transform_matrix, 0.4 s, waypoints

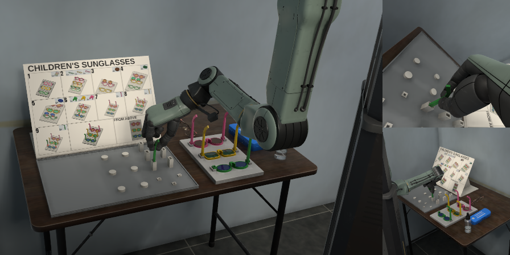R 467 -198 90, 24 -7 -97, 80 58 16, 0, tips 19 47 148, 22 65 150, 8 52 87, -13 49 77. Base. Camera 8 897 722, 27 -86 -43, -94 -33 6
matrix: -0.545 0.803 0.242 0.467 0.815 0.575 -0.074 -0.198 -0.199 0.157 -0.967 0.090; gripper: 0.000; thumb: 0.019 0.047 0.148; index: 0.022 0.065 0.150; middle: 0.008 0.052 0.087; ring: -0.013 0.049 0.077
base: 0.000 0.000 0.000

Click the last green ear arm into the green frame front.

matrix: -0.545 0.803 0.243 0.467 0.815 0.575 -0.074 -0.199 -0.199 0.157 -0.967 0.098; thumb: 0.024 0.076 0.135; index: 0.028 0.038 0.136; middle: 0.008 0.052 0.082; ring: -0.013 0.048 0.073
